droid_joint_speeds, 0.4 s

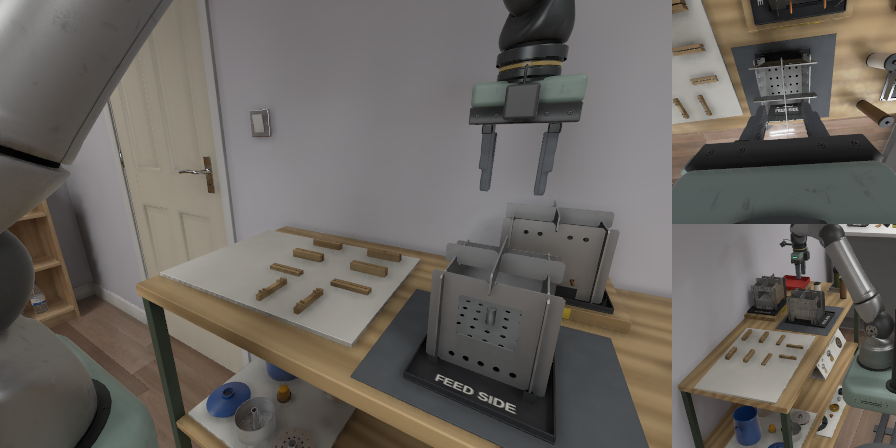R joints 16 30 -32 79 16 75 -48, 486 -344 239, 0 0 -100, -3 -100 0, 50. Torso joints 507. Base. Camera 36 -361 304, 81 52 -29, 54 -84 -2

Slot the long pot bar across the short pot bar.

done
